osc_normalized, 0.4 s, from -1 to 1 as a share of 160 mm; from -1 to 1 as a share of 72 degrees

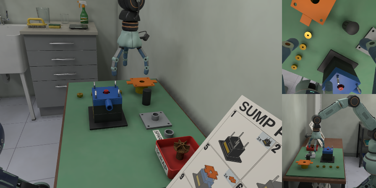R 500 143 161, 0 0 -100, 0 -100 0, 126, tips 0 -71 147, 61 35 147, -62 35 147. Base. Camera 331 -611 435, 26 86 -45, 96 -26 6

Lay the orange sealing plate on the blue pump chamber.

[0.373, 0.395, -0.250, 0.000, 0.000, 0.000, -0.77, 0.000, 0.000, 0.000, 0.000, 0.000, 0.000, 0.000, 0.000, 0.000, 0.000, 0.000, 0.000]
